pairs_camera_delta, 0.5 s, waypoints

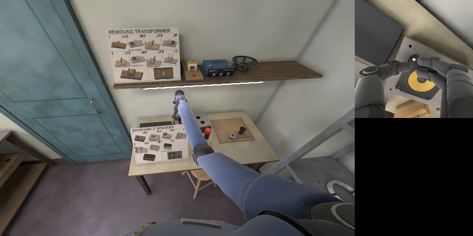R 18 -2 1193, 0 70 72, 81 -42 40, 13, tips 0 -18 158, 15 17 160, -15 17 160. Base. Head -5 45. Camera 1751, 0 -70 -71

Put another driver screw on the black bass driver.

position x=+158 y=-21 z=-33 rotation rx=+22.6 ry=+11.8 rz=+20.4 grip=-1 thumb thumb_x=+0 thumb_y=-1 thumb_z=+0 index index_x=+0 index_y=+0 index_z=+0 middle middle_x=+0 middle_y=+0 middle_z=+0 | base forward=+0 left=+0 turn_left=+0.0
